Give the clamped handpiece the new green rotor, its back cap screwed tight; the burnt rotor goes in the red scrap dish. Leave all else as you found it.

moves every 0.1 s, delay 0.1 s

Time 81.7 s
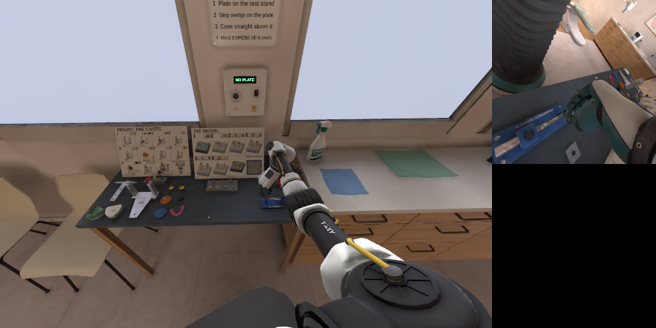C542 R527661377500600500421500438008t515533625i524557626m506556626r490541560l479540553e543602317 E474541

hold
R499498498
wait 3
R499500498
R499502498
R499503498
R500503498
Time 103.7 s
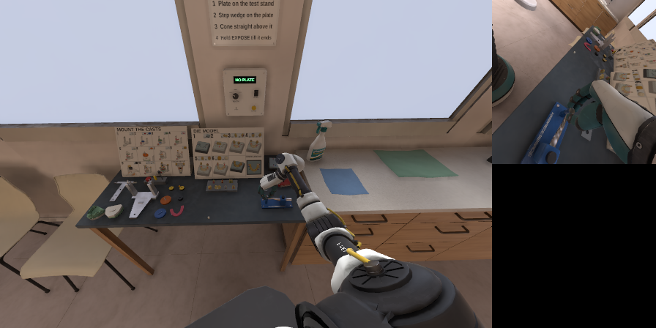C542 R527665377501600500400501503009t515535625i524559626m507559626r491540563l479539557e561616300 E474541

R498499498501552500500
R498499498501551500500r499501498l500501498
R499498498501551500500
R499498499501553500500
R499499499500553500500
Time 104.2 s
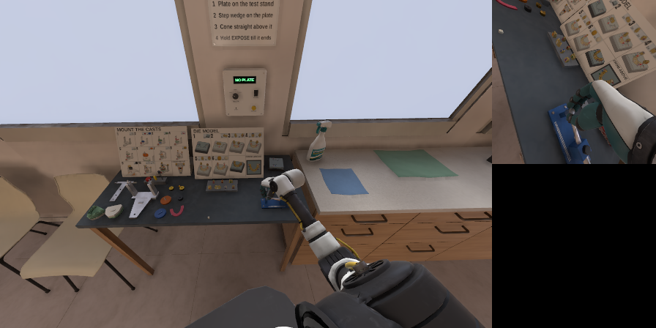C542 R527664377500600500444500583008t514535625i524559626m507559626r490541559l479540554e564626282 E474541

R498499499500554499500t502508498m499495498r500501499l500501499
R498499499500554498500
R499498499500554498500
R499498499500553499500
R499499499500553499500
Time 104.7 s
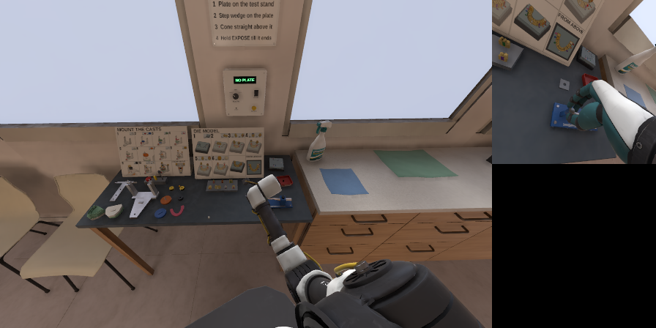C542 R527665377499600500538500593008t515535625i524559626m506559626r490541558l478541553e539632278 E474541

R499499500500554499500
R499498500499554499500
R499498499499553499500
R499498499499553499500
R499498499499552499500
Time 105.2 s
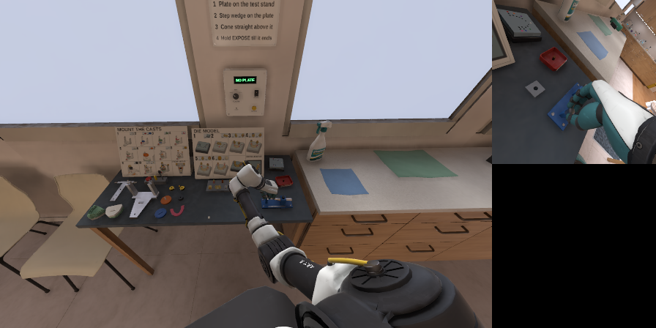C542 R527665377499600501598501521008t515535625i524559626m506558626r490541558l478541553e522622293 E474541

R500498499499547500500
R500498499500543500500
R500497498500529500500
hold
R500498498500502500500t500507498m500497499r500501500
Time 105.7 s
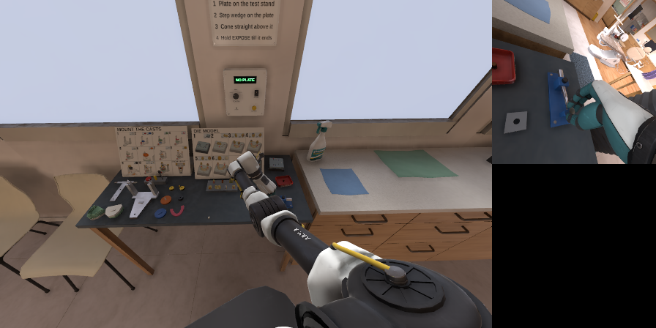C542 R527665377500600500583500445008t515535625i524559626m506558626r490541558l478541553e517603312 E474541

Rt500506498i500497499l500499501
Rr500500501
Rt500505498i500498499m500498499
R499498499500499500500t500502500i499499500m500499500
R499498499500498500500t500499500i499501500m500501500r500500499l500501499
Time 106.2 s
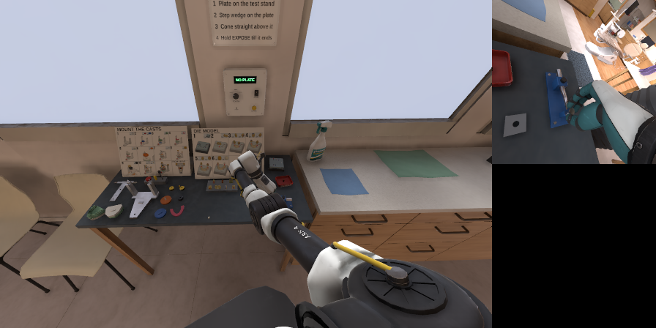C542 R527665377500600500582500443009t515534625i524559625m506558626r490542559l478540554e517603313 E474541

R499498498500495500500t500497500i500503500m500503500
R499498498500490500500t500495500i500505500m500505500
R499498499500476500500m500504500
R500498499500462500500t500498500i500501500r500500502l500500501
R500499497501453500500r500498503l501498503
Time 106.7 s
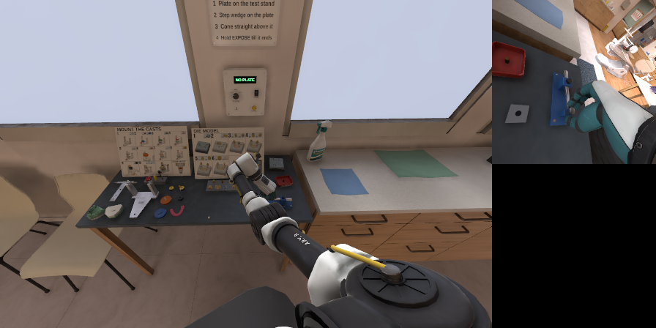C542 R527665377500600500594500467019t515529625i524564626m506563626r490542558l478541553e517608308 E474541

R500498497501448500500t500501500r500497504l500499502
R500498497500447499500r500498503l500500502
R500498498500447499500r500500502l500500502
R500499499501447500500r500500502
R500499499501447500500r500500502l500500502
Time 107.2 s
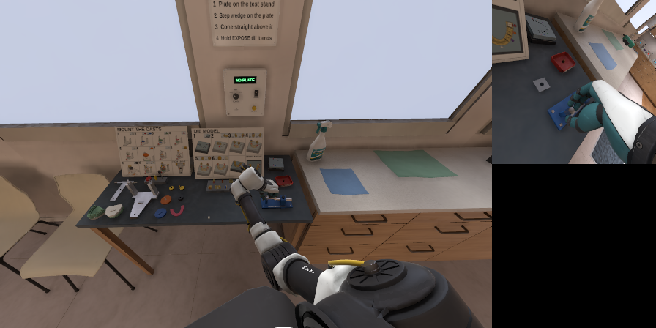C542 R527664377500600499582500557018t515530625i524563626m506563626r490539563l478540556e526627287 E474541

R500499498500447500500r500500502
R500498499500446500500r500501502l501499502
R500498499500446501500l501499502
R500498499500447501500
R500499499500447501500
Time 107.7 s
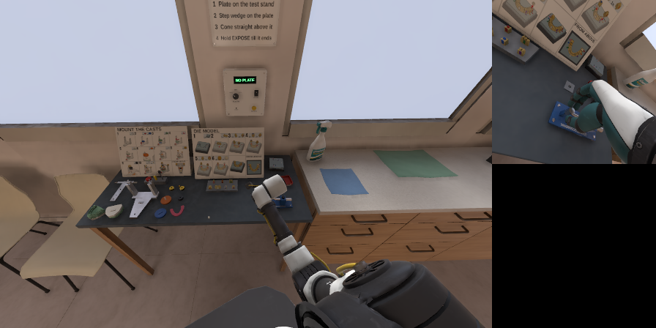C542 R527665377501600500498500600018t515530625i524563626m506563626r490540566l479539559e547632277 E474541

R500499500500447501500
R499498500500448501500
R499498500499451501500
R500498500499451501500
R500498501499450501500
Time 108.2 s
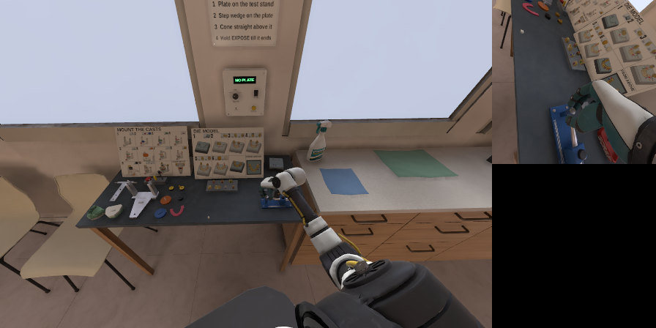C542 R527665377502600501418501557018t515530625i524563626m506563626r490540566l479539560e566623286 E474541

R500497501499449501500
R500497501498448501500
R499497500499450501500
R497497499499457501500
R498497498499463500500
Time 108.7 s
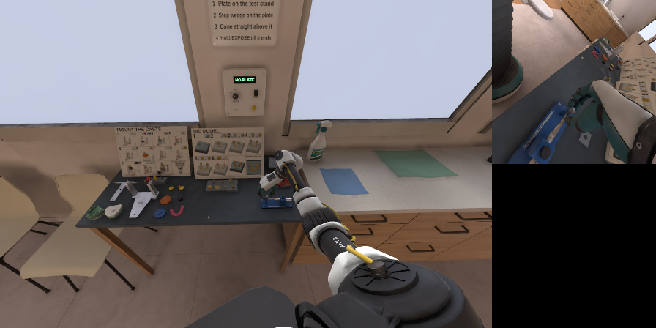C542 R527665377500600501405500470018t515530625i524563626m506563626r490540566l479539560e555612307 E474541

R499496497499469499500
R499496497499482499500
hold
hold
hold
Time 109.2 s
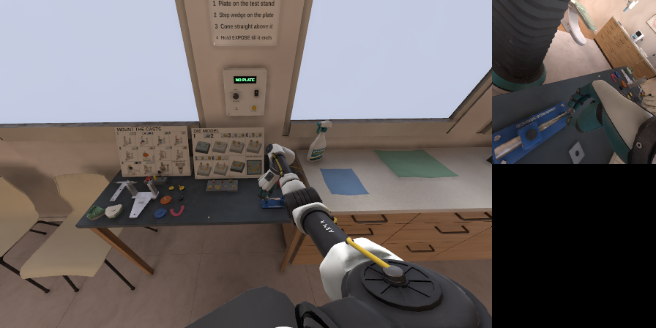C542 R527665377500600500421500438018t515530625i524563626m506563626r490540566l479539560e542601318 E474541

R499497498500500500500
Rt500505500i500497500m500497500
R499498498t500507500i500494500m500494500
R500498497500502500500t500507500i500494500
R500498497500505500500t500502499i500494499m500494499
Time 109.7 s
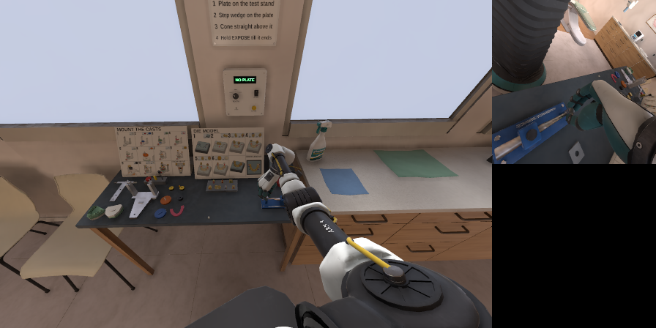C542 R527665377500600500421500438010t515534625i524559626m506559626r490540566l479539560e542601318 E474541

R500498497500509500500i500499499
R500499498500520500500t501509498i499497499r500500499l500500499
R501499498500533500500t502513497i499497499m500497498r500500497l500500497
R501498498500541500500t502512497i499496499
R500498497500547500500t502510497i499495498r500500497l501500497
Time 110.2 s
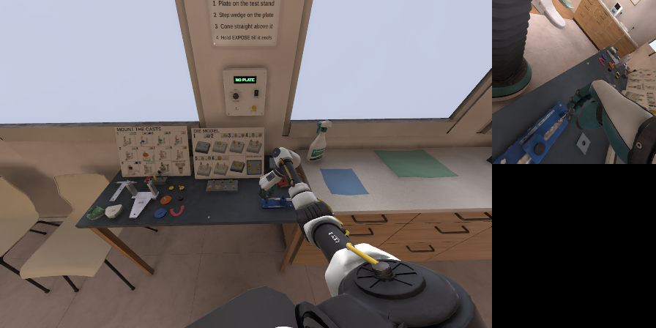C542 R527665377501600500404501471008t514535625i524558626m506558626r490540564l479539558e551609310 E474541

R499498497501551501500m500496498r500500497l501501498
R498498497501552501500t502508498m500495498r500500497l501501498
R498498497500550501500
R498498498500550501500r500501498l500501498
R498498498501550500500
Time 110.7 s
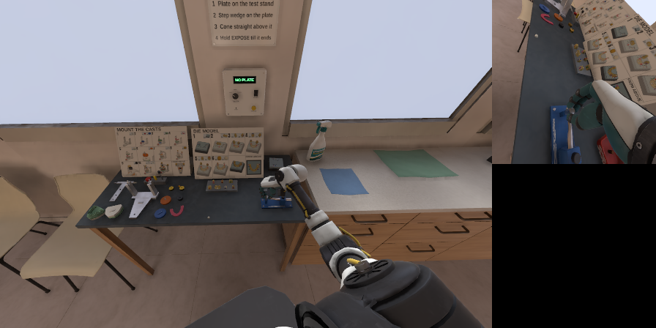C542 R527665377500600499419501558008t514536625i524558625m506558626r491540560l479540554e567621290 E474541

R498498498501551500500
R498498498501552500500t503509497r499501499
R498498499501553499500
R498498499500554499500
R499498499500554499500
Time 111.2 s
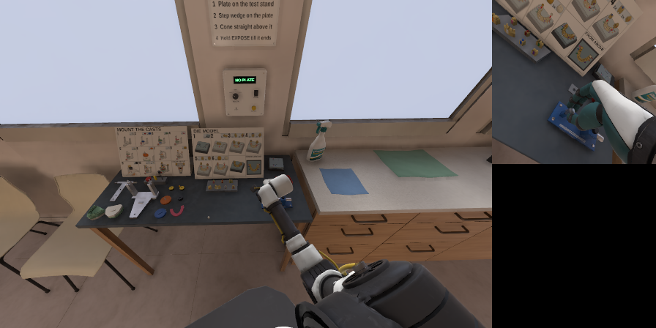C542 R527665377499600500499500600008t514536625i525558625m507559626r490541559l479541553e552631277 E474541

R499499499500553499500
R499498500500552499500t505508498m499493497r500501499
R499498500500553499500
R499498499499554499500
R499498499499550499500t505508498i498496499m500495497
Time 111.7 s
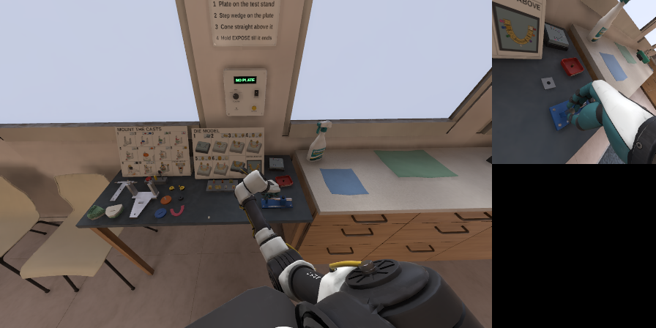C542 R527665377499600500582501557007t513536625i525558625m506557625r490542558l479541553e530629283 E474541

R499498499500531498500t506509498m500496498
Rt505508498
R500497498500502500500t505509498
Rr500500501
R500498499
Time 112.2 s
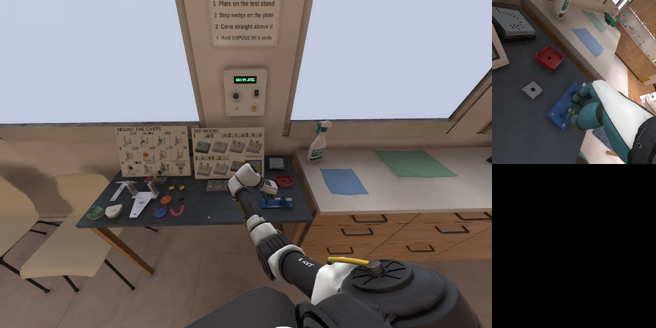C542 R527665377500600500597500523008t515535625i524559626m506557625r490542558l479541553e522623292 E474541

R500498499500502500500t504511497i499493498m500495498
R499498499500511500500t504518494i498490497m500492497
R499498499500522500500t505523491i498488495m500490495r500501499l500500499
R499498499500527500500t505520493i498489496m499491496r500501498
R500498499500528500500t506517495i498491497m499492497l500501498
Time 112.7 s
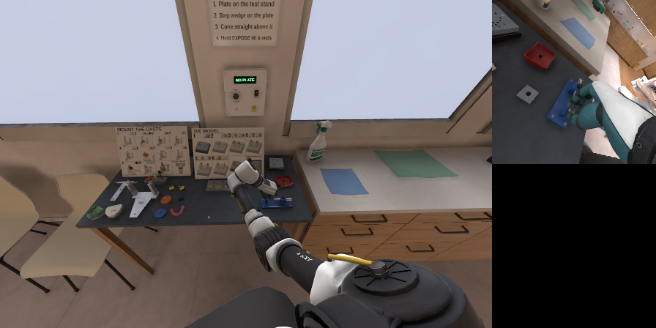C542 R527665377500600500600500502005t513537625i525557625m507557625r490542558l479541553e520620297 E474541

R500497499500529500500t508518494i497491497m499491496r499501498
R500497499500529500500t509520492i496490496m500490495
R501498499500528500500t510522491i496489495m500489494
R500498498500526500500t510519493i497490496m500491496
R500497499500517500500t511522492i498489496m499490495
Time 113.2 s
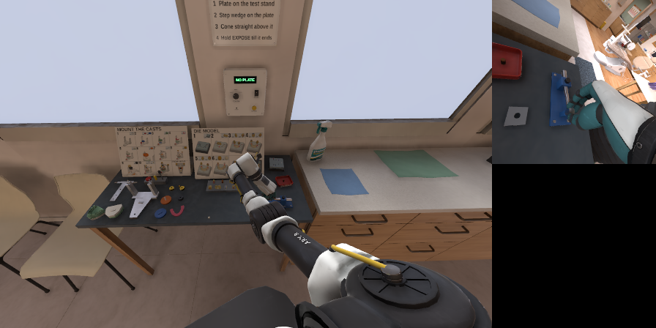C542 R527665377500600500588500452005t511537624i524557625m506556625r489543556l478542551e517607309 E474541

R500497499t511523491i497488496
hold
Rt512522491
Rt510517494i497490496m500493496
Rt503506499i499497499m500498499
Rt500499500i500501500m500501500
R500498498500498500500t500497500i500503500m500503500
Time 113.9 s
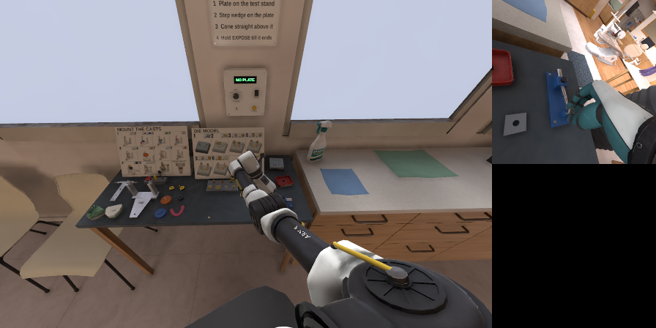C542 R527665377500600500583500444005t511537624i524557626m505556625r489543556l478542551e517602313 E474541

R499498498500496500500t501496500i500506500m500504500
R499498499500494500500t504495500i500506500m500506500r500498503l501498502
R499498499500490500500t504496500i500503500m501504500r500499503l500499503
R499499498500475500500t503498500r500498506l501498505
R499499497500460500500t502500500i499499500r500499504l500499503
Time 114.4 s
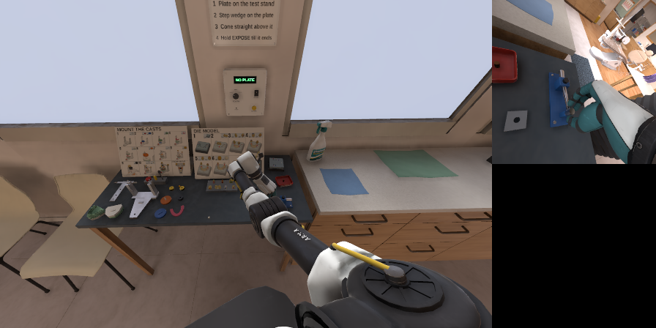C542 R527665377500600500588500452018t513530625i524564626m506563625r490542558l478541553e517605311 E474541

R499499497500451500500r500500502
R499498497501448500500r500500502l500500502
R500498498501461500500
R500498498500482499500r500500502
Rr500500502l501500502
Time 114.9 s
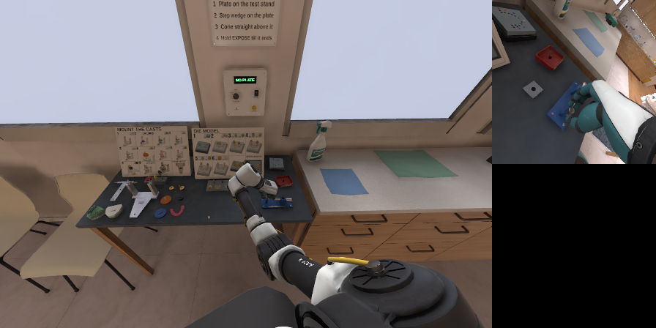C542 R527665377500600500596500529018t515530625i524563626m506563625r490541563l478540557e523624292 E474541

R499499500500500500500
hold
Rt500503500i500496500m500498501r500499501
Rt500506500i500493500m500496501
R500499498m500495500
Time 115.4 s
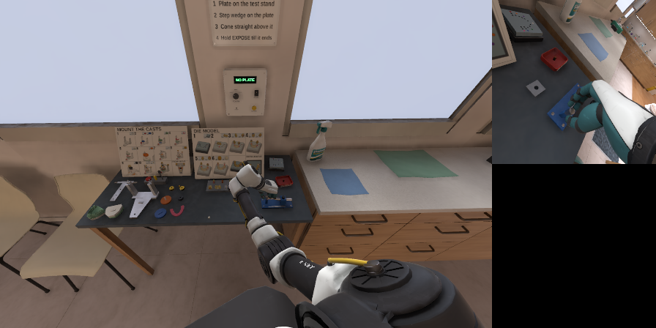C542 R527665377500600500595500532016t515531625i524562626m506563625r490541566l479539559e523624291 E474541

R500499499500501500500t500505500i500498499m500494499
R500499499500502500500t500500499m500494500
R499499499500503500500t501507498i499494498m500497499
R499499499500504500500t502514496i499490498m500495497r500500497l500500498
R499499499500506500500t502517495m499494496
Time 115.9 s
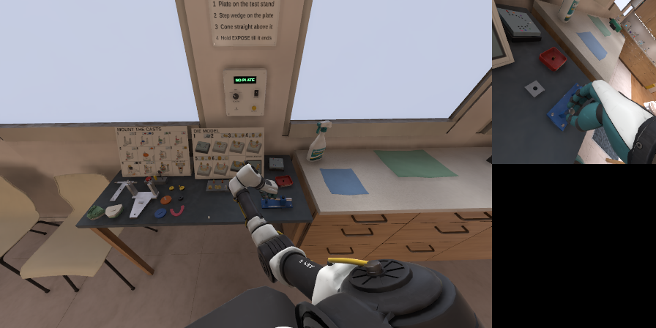C542 R527665377500600500596500529009t515534625i524558626m506558626r490540566l479539559e523624292 E474541

R499498499501508500500i498491497r500500497l501500497
R499498499501514500500r500500497
R500499499500521500500l501501498
R500498499499526500500r500500497l500500498
R500498499500527500500
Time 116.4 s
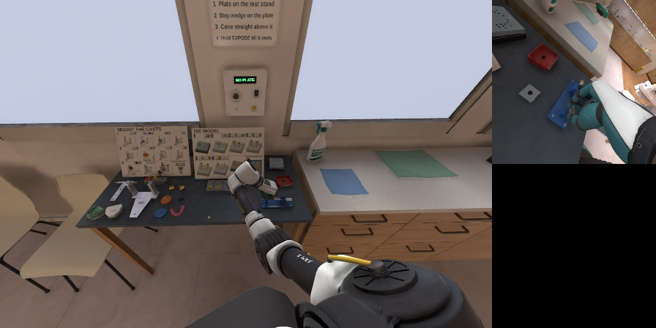C542 R527665377500600501600500508006t513536624i524557626m506557625r490540562l479540556e521620297 E474541

R500498498500527500500t506515495r500501497l500500498
R500498498500527500500
R500498498500527500500t507515495m500492497r500501498l500501498
R500498498500527500500t507517494i498492497m500491496r500501498l500501498
R500498497500520500500t508519493i497491497m500490495
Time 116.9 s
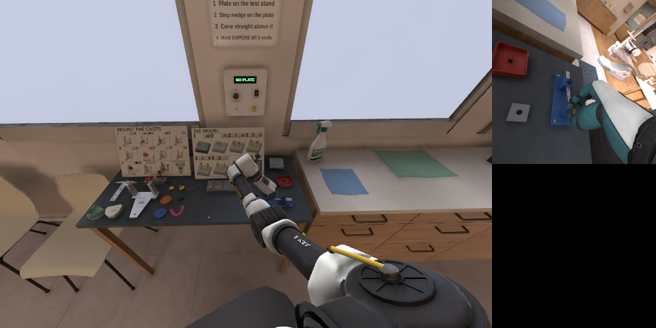C542 R527665377500600501591500459006t512536624i524555625m506559626r490541558l478540553e517608308 E474541

Rt509520492i497490496m500490495r500501499l500501499
R500498498500502501500r500501499
hold
Rt510520493r500501499
Rt509518493i497491496m499491496
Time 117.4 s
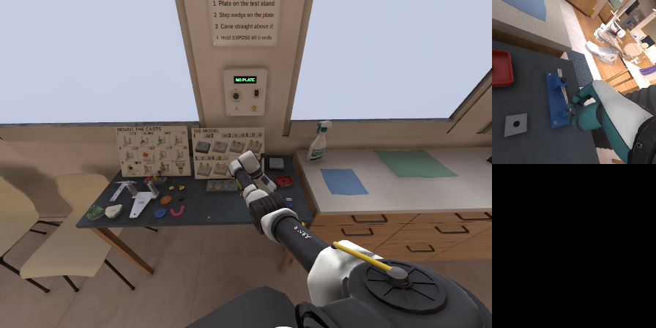C542 R527665377500600500582500443005t511536624i524555626m506558625r490542556l478542551e517602313 E474541

Rt504508498i499496499m500496499
Rt500499500i500501500m500501500r500499500
Rt500498500i500503500m500503500
Rt501496500i500504500m500504500
Rt502488500i500514500m500513500r500500503l500499501
R499496499t504480500i500518499m500516500r500499503l500500503
R499494499500496500500t503486500i499516499r500499507l500499503
R499492498500492500500i499508500l501498506
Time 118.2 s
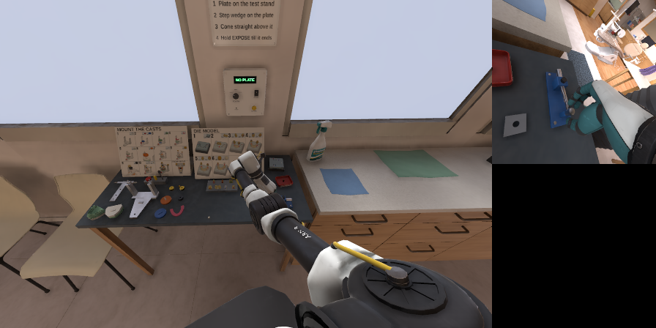C542 R527665377500600500582500443032t513523624i525569626m506571625r490541558l478541552e517602313 E474541

R500489498500487500500r500500503
R500484499500483500500t501500500r500500502
R501481498505485500500i500499500r500500502l500500502
R501479495511489502500
R503479493515492504500r500500502
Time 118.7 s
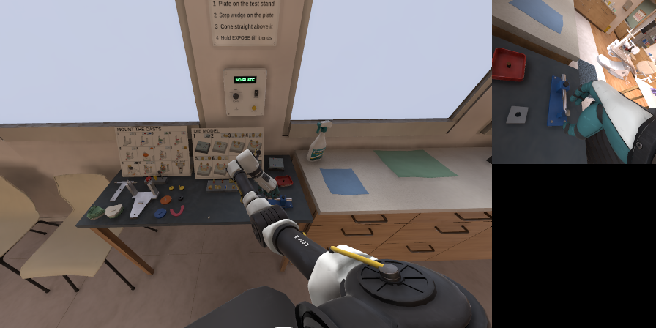C542 R527659377499600503593502464045t515516624i524577626m506577625r490540564l479539558e519611306 E474541

R505480492516493505500
R507481491516493505500
R508481489516493504500
R510482488516493504500
R511484488516493504500
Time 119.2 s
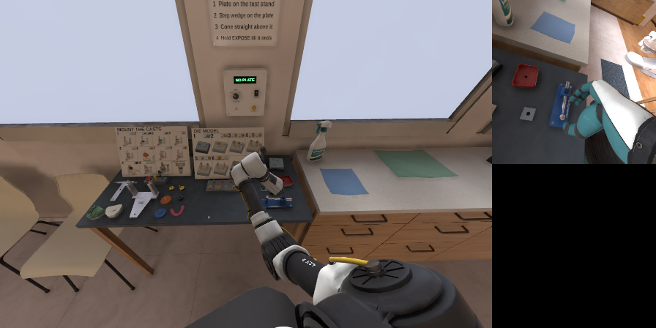C542 R530649374489595530596518480045t515516624i524577625m506577625r490540566l478539559e527625291 E474541

R511484488516493504500
R510484488516493505500
R511485487516493505500
R511485488516493504500
R507488491512495503500
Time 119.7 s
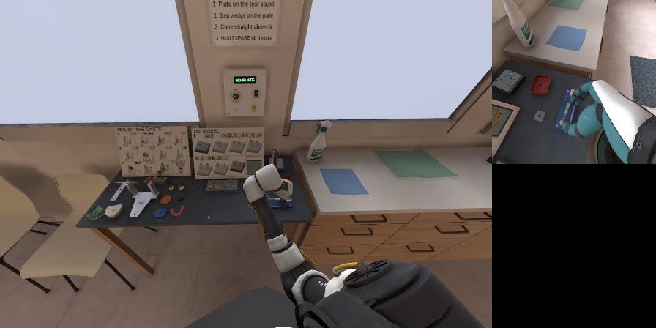C542 R535640369475581554596529500045t515517624i524577625m506577625r490540566l478539559e540633276 E474541

hold
hold
hold
hold
hold
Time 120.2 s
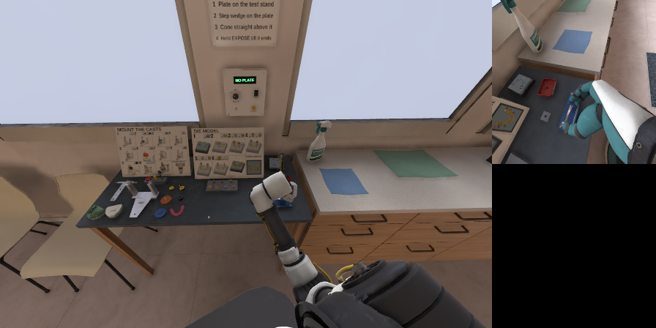C542 R537637368471574561595532507045t515517624i524577625m506577625r490540566l478539559e546634270 E474541

R500500500
hold
hold
hold
hold
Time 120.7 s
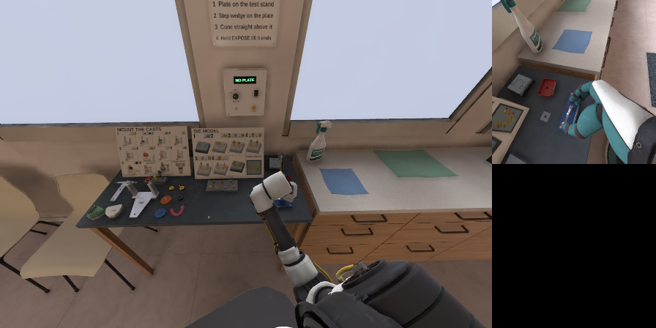C542 R537638368471574560595532507045t515517624i524577625m506577625r490540566l478539559e546634270 E474541

hold
hold
hold
hold
hold
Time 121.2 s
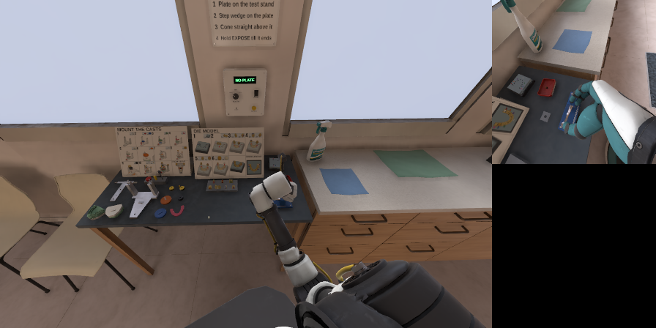C542 R537638368471574560595532507045t515517624i524577625m506577625r490540566l478539559e546634270 E474541

done
